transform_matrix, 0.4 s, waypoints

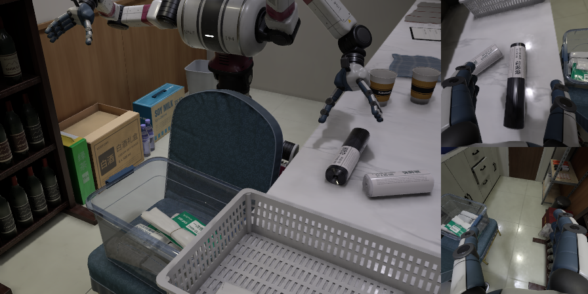R 489 -421 1100, 84 17 -52, 26 -96 9, 126, tips 0 -75 145, 23 74 147, 0 74 147, -23 74 147. L 483 589 1023, 72 22 -66, 0 -95 -31, 126, tips 0 76 145, 23 -74 147, 0 -74 147, -23 -74 147. Camera 1593 810 1554, -75 -42 -50, -48 87 -1
right matrix: 0.485 0.256 0.836 0.489 0.212 -0.962 0.171 -0.421 0.848 0.094 -0.521 1.100; gripper: 0.126; thumb: 0.000 -0.075 0.145; index: 0.023 0.074 0.147; middle: 0.000 0.074 0.147; ring: -0.023 0.074 0.147
left matrix: 0.692 -0.001 0.722 0.483 -0.227 -0.950 0.216 0.589 0.686 -0.313 -0.657 1.023; gripper: 0.126; thumb: 0.000 0.076 0.145; index: 0.023 -0.074 0.147; middle: 0.000 -0.074 0.147; ring: -0.023 -0.074 0.147

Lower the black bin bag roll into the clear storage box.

right matrix: 0.485 0.255 0.837 0.489 0.212 -0.962 0.171 -0.421 0.849 0.094 -0.520 1.101
left matrix: 0.697 -0.003 0.717 0.486 -0.224 -0.951 0.213 0.591 0.681 -0.309 -0.663 1.016; gripper: 0.114; thumb: 0.000 0.064 0.145; index: 0.023 -0.062 0.147; middle: 0.000 -0.062 0.147; ring: -0.023 -0.062 0.147
